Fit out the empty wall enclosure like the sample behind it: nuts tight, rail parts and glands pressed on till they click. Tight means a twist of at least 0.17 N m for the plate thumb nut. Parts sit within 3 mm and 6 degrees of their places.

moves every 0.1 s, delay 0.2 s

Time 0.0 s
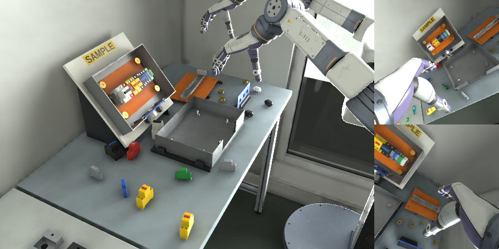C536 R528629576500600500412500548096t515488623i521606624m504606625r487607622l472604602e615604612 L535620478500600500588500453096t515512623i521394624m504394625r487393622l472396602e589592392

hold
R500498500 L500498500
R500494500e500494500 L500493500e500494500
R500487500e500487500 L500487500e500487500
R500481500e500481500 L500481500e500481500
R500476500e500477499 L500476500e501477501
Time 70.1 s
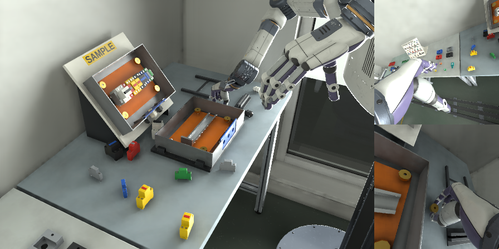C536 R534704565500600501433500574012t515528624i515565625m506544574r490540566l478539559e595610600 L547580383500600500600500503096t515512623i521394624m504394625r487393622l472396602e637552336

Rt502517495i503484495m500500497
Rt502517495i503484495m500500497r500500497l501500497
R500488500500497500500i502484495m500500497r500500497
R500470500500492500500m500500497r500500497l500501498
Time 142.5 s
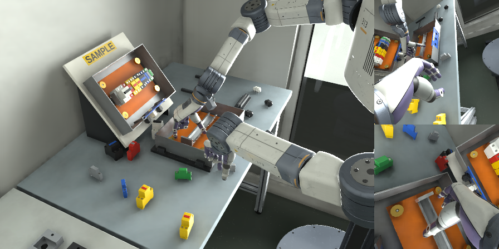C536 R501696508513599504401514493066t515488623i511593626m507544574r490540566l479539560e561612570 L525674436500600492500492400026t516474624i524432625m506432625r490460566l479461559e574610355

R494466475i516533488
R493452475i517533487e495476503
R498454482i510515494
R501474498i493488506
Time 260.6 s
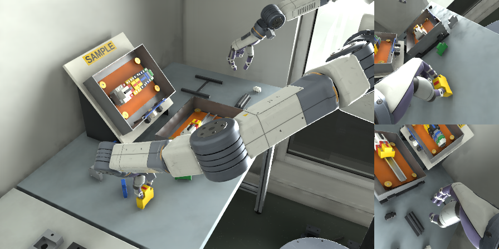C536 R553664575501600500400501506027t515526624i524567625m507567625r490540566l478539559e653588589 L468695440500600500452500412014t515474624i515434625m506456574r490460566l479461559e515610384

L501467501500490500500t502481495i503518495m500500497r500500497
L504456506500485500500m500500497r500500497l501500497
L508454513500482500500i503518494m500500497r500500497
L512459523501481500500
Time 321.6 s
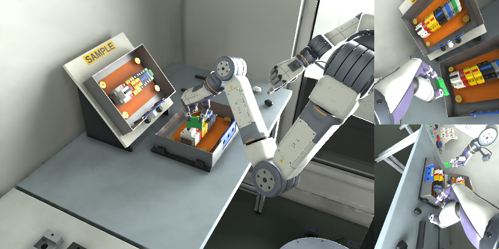C536 R582674546455585526430484431017t515524624i515569626m507543574r490541566l478539559e689608584 L507667495500600500596500474011t515473624i515437625m506456564r490459557l479459551e557668427

L518496552500506500500e475482528
L518497553501507500500e474479528
L517501551501507500500e475477526
L515514546501506499500e485483521
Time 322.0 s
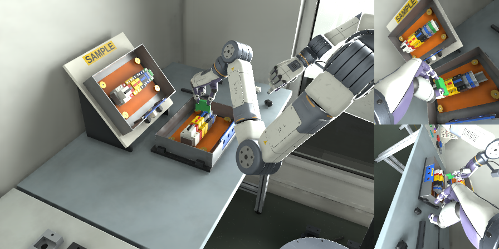C536 R582674546455585526430484431017t515524624i515569626m507543574r490541566l478539559e689608584 L515665518500600500594500465012t515473624i515437625m506455563r490458556l478458551e547662440

L513528538501506499500e499494516
L508537523501505500500e508504503
L504538509501504500500e509508493
L501525501501503500500
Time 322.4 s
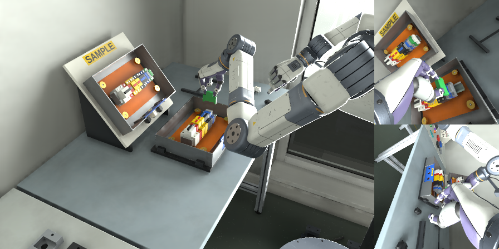C536 R582674546455585526430484431017t515524624i515569626m507543574r490541566l478539559e689608584 L521671537500600500590500457012t515473624i515437625m506455563r490458556l478458551e541655449

L500511499
hold
hold
L499504498501500499500
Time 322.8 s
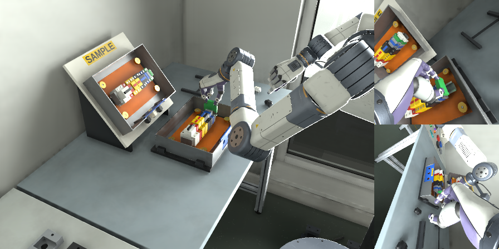C536 R582674546455585526430484431017t515524624i515569626m507543574r490541566l478539559e689608584 L522681539500600500588500453012t515473624i515437625m506455563r490458556l478458551e543657447

L498508496
L498513495
L498515496
L499513498
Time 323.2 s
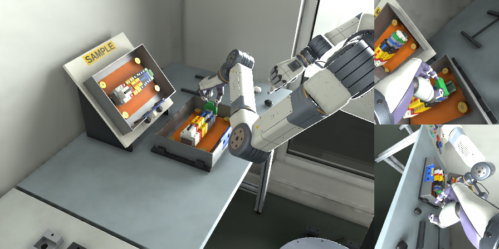C536 R582674546455585526430484431017t515524624i515569626m507543574r490541566l478539559e689608584 L522683539500600501588500453012t515473624i515437625m506455563r490458556l478458551e543658446

L500510500
L500512500
L500515499
L500515498
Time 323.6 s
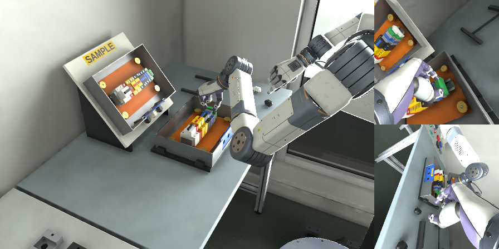C536 R582674546455585526430484431017t515524624i515569626m507543574r490541566l478539559e689608584 L521688538500600501588500453012t515473624i515437625m506455563r490458556l478458551e544659444

hold
hold
hold
L499505499t501490498i501510497r500499500
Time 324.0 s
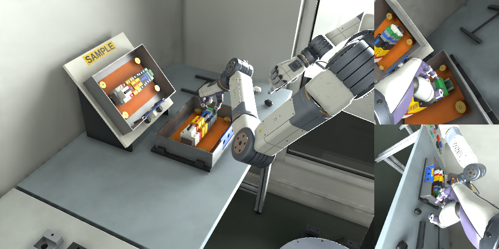C536 R582674546455585526430484431017t515524624i515569626m507543574r490541566l478539559e689608584 L522689538500600502588501453012t515473624i515437625m506455563r490458556l478458551e545659444

L499497499t500497499i500503499
L499478499t500501500i500499500r500501500
L499460500t500503500i500497500r500501500e489490509
L501466500t500505500i500494500m500500501l500500501
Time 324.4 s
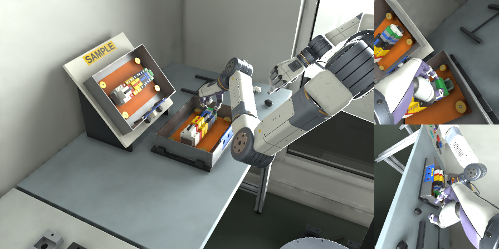C536 R582674546455585526430484431017t515524624i515569626m507543574r490541566l478539559e689608584 L522689538501600501588500453012t515473624i515437625m506455563r490458556l478458551e545659444

Li500492500m500499504r500502503l500501501
L500499500m500500506r500501506l501502505
Lm500500506l501501503
Lm500501505r500500503l501501505
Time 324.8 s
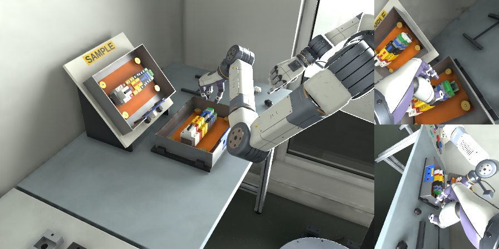C536 R582674546455585526430484431017t515524624i515569626m507543574r490541566l478539559e689608584 L522678538500600501588500453021t514478624i515430625m506455566r490460558l478459552e542657446

Li500499500m500501505r500500502l500501504
Lt501501501i500498501l500501502
Lt500508502i501490502m499500513l500500501
Lt500519502i501480502m498491532r500500501
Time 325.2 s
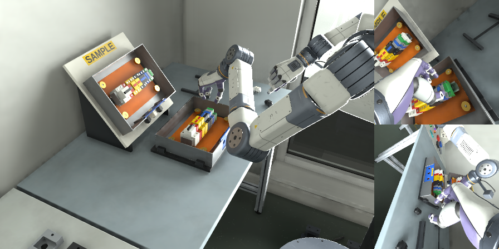C536 R582674546455585526430484431017t515524624i515569626m507543574r490541566l478539559e689608584 L521678538500600501588500453022t514479624i515427625m506456573r490460563l478461558e542657446

Lt500525499i505476499m497457547r500500502l501500501
Lt501524497i504482498m498443537r500500502l501500501
Li507487497m502457516r500500502l500500501
Lm503477501l500500501
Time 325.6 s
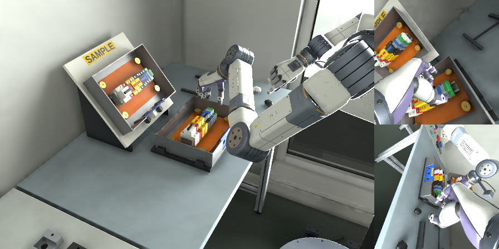C536 R582674546455585526430484431017t515524624i515569626m507543574r490541566l478539559e689608584 L521678538500600501588500453057t515497626i517407627m504444610r490460564l479461558e542657446

Lm502490499
hold
Li500498499
Lm500499500
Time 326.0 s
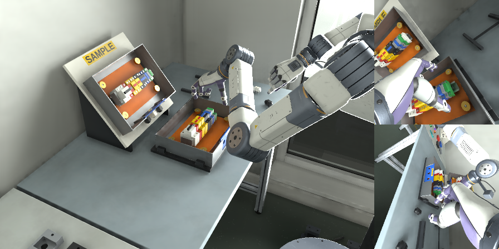C536 R582674546455585526430484431017t515524624i515569626m507543574r490541566l478539559e689608584 L521678538500600501588500453096t515512623i524396625m506396625r490460566l479461560e542657446

Lt500498501i500501500m500502500
L505501489t500483501i500510500m500512500
L513503473t500487501m500512500
L519504460t500489500i500507499m500512500
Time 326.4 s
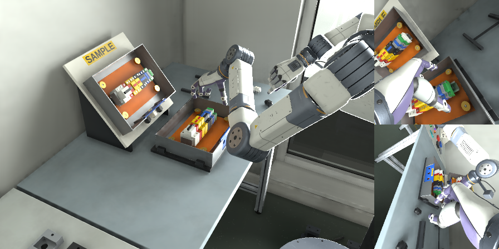C536 R582674546455585526430484431017t515524624i515569626m507543574r490541566l478539559e689608584 L521678538500600501588500453096t515512623i524399626m506394625r490460566l479461560e542657446

L520504457i500508499m500512500
L520505457499500500500t500496498i500511499m500512500
L520506458t500489500i500511500m500512500e505506462
L518509464t500487500i500513500m500512500e504503465
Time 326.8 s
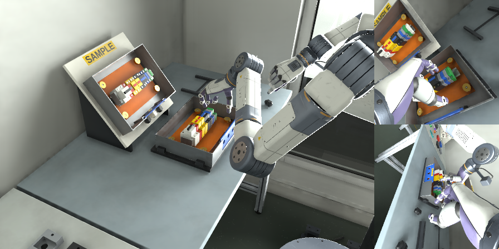C536 R582674546455585526430484431017t515524624i515569626m507543574r490541566l478539559e689608584 L528679524500600502588501453071t515497625i523411626m506411625r490460566l479461560e544661433

L514512471t500488500i500512500m500512500
L508510482t500490500i500511500m500511500
L504505493t500490500i500505500m500505500
Lt500501500i500501500m500501500
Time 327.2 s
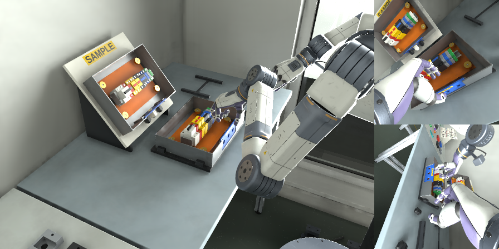C536 R582674546455585526430484431017t515524624i515569626m507543574r490541566l478539559e689608584 L536683507500600501588500453038t515482624i524429625m506429625r490460566l479461560e546663416

Lt500497499i500503499m500504499r500500499l500500499
Lt500496500i500502500m500501500r500499500l501500500
Lt500496500r500500501
Lt500499500i500498500m500499500r500500501
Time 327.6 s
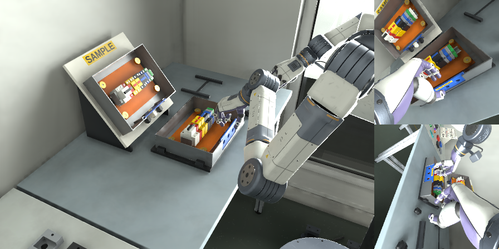C536 R582674546455585526430484431017t515524624i515569626m507543574r490541566l478539559e689608584 L536684506500600501588500453028t515477624i524434625m506434625r490460566l479461559e547664416

L500506500t500496499i500502499m500503499r500500499l500500499
L500518501t500498500i500501500m500501500r500500499l499500500
L500522501499500500500t500493499i500504500m500503499r500500498l500500499
L500516500t501489497i499505499m500504498r500500497l501500497
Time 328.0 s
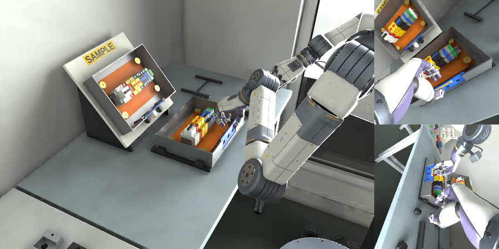C536 R582674546455585526430484431017t515524624i515569626m507543574r490541566l478539559e689608584 L536686506500600500588500453023t515473624i524434625m506435625r490460566l479461559e547664415

L500508500t499502501i500498501m500498501r500500501l501500500
hold
Lt499507502i501496501
Ll500500501
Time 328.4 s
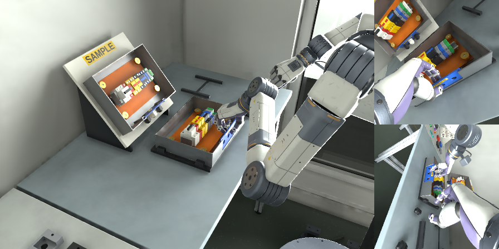C536 R582674546455585526430484431017t515524624i515569626m507543574r490541566l478539559e689608584 L536691506500600500588500453014t516466623i523437625m506437624r490460564l479461558e549664414

hold
Lt500494500i500506500m500505500
hold
Lt500494500i500506500m500506500
Lt500495500i500506500m500506500
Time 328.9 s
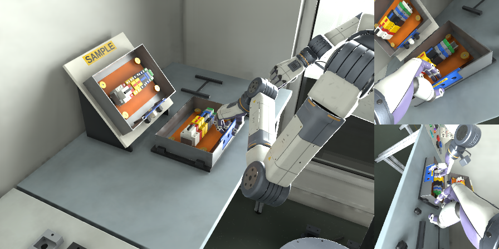C536 R582674546455585526430484431017t515524624i515569626m507543574r490541566l478539559e689608584 L536692506500600500588500453022t515471625i524435626m506435626r490460566l479461560e549664414

Lt500495500i500506500m500506500
Lt500495500i500507500m500506500
Lt500495500i500506500m500506500
Lm500505499
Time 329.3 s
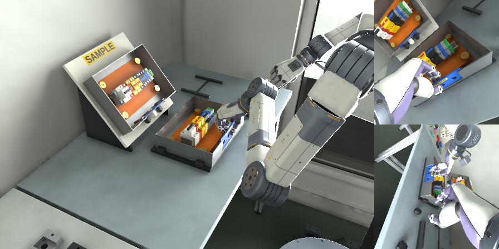C536 R582674546455585526430484431017t515524624i515569626m507543574r490541566l478539559e689608584 L536692506500600500588500453006t515464625i524443626m506443626r490460566l479461560e549664414

Lt501493498i498505498m500503498r500500499l500500499
Lt501486494i497507496m500505496r500500497l500500498
Lt502481492i497509495m499508495l501500497
Lr500500497
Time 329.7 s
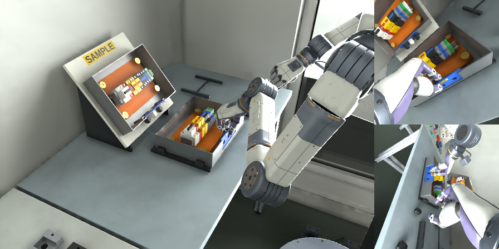C536 R582674546455585526430484431017t515524624i515569626m507543574r490541566l478539559e689608584 L536691506500600500588500453001t515462625i524447627m506446626r490460566l479461559e548664414

L500497500i498511496m499509496r500500497l501499497
L500494500r500500497
L500488501r500500497l500500498
L500483500r500500497l500500498
